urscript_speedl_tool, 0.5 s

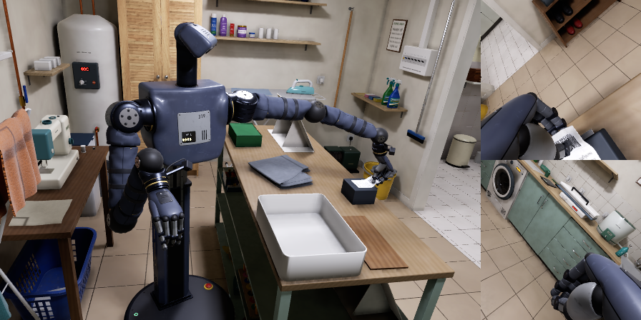R -133 565 755, 10 99 -14, 52 -17 -83, 0, tips 15 41 124, 21 51 126, 4 49 125, -12 51 122, -28 90 109. L 675 681 1430, -33 94 -5, -93 -33 -16, 4, tips 15 -33 124, 21 -53 125, 4 -52 124, -12 -51 122, -27 -62 109. Base. Camera 769, 3 40 92, 100 -7 0

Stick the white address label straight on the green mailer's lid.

speedl(in_tool([0.000, 0.000, 0.000, 0.00, 0.00, 0.00]), a=5) # right
rq_move(255) # right
set_thumb([0.000, 0.000, 0.000]) # right
set_index([0.000, 0.000, 0.000]) # right
set_middle([0.000, 0.000, 0.000]) # right
set_ring([0.000, 0.000, 0.000]) # right
set_little([0.000, 0.000, 0.000]) # right
speedl(in_tool([-0.001, 0.027, -0.029, -0.07, 0.00, 0.00]), a=5) # left
rq_move(255) # left
set_thumb([0.000, -0.010, -0.002]) # left
set_index([-0.001, 0.005, -0.001]) # left
set_middle([0.000, 0.004, 0.000]) # left
set_ring([0.000, 0.000, 0.000]) # left
set_little([0.000, 0.002, 0.000]) # left
set_base([0.000, 0.000, 0.000])
